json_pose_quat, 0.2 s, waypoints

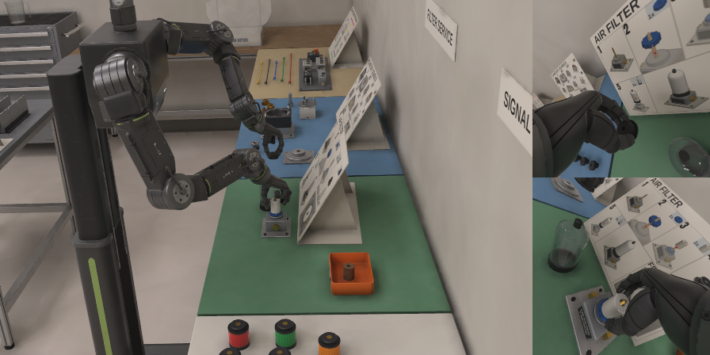R 419 82 89, 0 0 -100, 85 52 0, 43, tips 13 12 104, 20 67 105, 5 67 105, -9 34 50, -18 34 46. L 414 294 167, 0 0 -100, -82 -57 0, 21, tips 13 -22 105, 20 -54 105, 5 -56 105, -9 -36 48, -19 -35 43. Base. Camera 482 -1682 1002, -4 90 -42, 100 3 -5
{"right": {"position": [0.419, 0.082, 0.089], "rotation": [0.001, -0.490, -0.872, -0.001], "gripper": 0.043, "thumb": [0.013, 0.012, 0.104], "index": [0.020, 0.067, 0.105], "middle": [0.005, 0.067, 0.105], "ring": [-0.009, 0.034, 0.050], "little": [-0.018, 0.034, 0.046]}, "left": {"position": [0.414, 0.294, 0.167], "rotation": [0.001, 0.887, -0.461, 0.000], "gripper": 0.021, "thumb": [0.013, -0.022, 0.105], "index": [0.020, -0.054, 0.105], "middle": [0.005, -0.056, 0.105], "ring": [-0.009, -0.036, 0.048], "little": [-0.019, -0.035, 0.043]}, "base": [0.000, 0.000, 0.000]}

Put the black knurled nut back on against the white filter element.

{"right": {"position": [0.419, 0.079, 0.118], "gripper": 0.044, "thumb": [0.013, 0.010, 0.104], "index": [0.020, 0.068, 0.105], "ring": [-0.009, 0.034, 0.056], "little": [-0.018, 0.033, 0.049]}, "left": {"rotation": [0.003, 0.887, -0.462, 0.001], "gripper": 0.006, "thumb": [0.014, -0.031, 0.103], "index": [0.019, -0.050, 0.104], "middle": [0.005, -0.050, 0.104], "ring": [-0.009, -0.036, 0.047], "little": [-0.018, -0.035, 0.043]}, "base": [0.001, 0.000, 0.000]}
